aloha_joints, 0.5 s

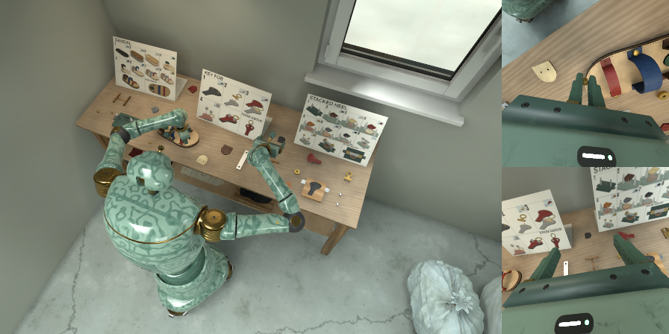R joints 85 67 -56 127 -157 93 28, 565 -303 328, 82 0 -58, 1 -100 1, 99. L joints 79 34 -72 91 113 -119 53, 535 181 94, -1 0 -100, 65 76 -1, 11. Torso joints 267. Base. Camera -233 -541 1589, 44 19 -88, 38 -92 -1
[1.378, 0.597, -1.254, 1.592, 1.972, -2.072, 0.919, 0.10, 1.479, 1.171, -0.983, 2.208, -2.735, 1.616, 0.484, 0.90, 0.267, 0.000, 0.000, 0.000]

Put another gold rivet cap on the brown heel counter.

[1.369, 0.786, -1.228, 1.556, 1.976, -2.012, 1.010, 0.00, 1.480, 1.170, -0.983, 2.208, -2.736, 1.617, 0.484, 0.90, 0.267, 0.000, 0.000, 0.000]
